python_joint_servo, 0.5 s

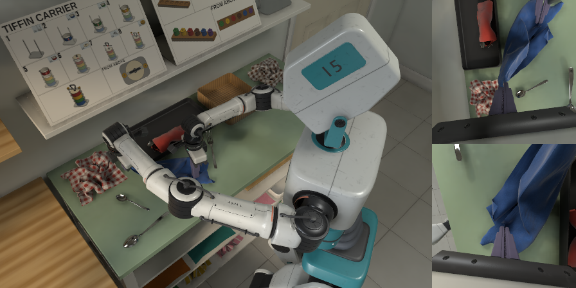R joints 74 8 -78 74 -108 95 13, 501 -7 796, 0 0 -100, 77 -64 0, 2. L joints 96 16 -98 39 -73 73 -90, 695 141 907, 23 -25 -94, -89 34 -31, 2. Torso joints 290. Base. Camera 51 764 1942, 29 -61 -74, -90 -43 0
right.servo_j([1.297, 0.143, -1.356, 1.289, -1.880, 1.658, 0.224])
right.gripper.move(0.002)
left.servo_j([1.677, 0.274, -1.709, 0.687, -1.276, 1.267, -1.579])
left.gripper.move(0.002)
torso.move(0.290)
base.move(0.000, 0.000, 0.000)

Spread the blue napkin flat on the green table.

right.servo_j([1.339, 0.153, -1.330, 1.313, -1.846, 1.706, 0.236])
right.gripper.move(0.000)
left.servo_j([1.677, 0.274, -1.709, 0.687, -1.276, 1.267, -1.580])
left.gripper.move(0.003)
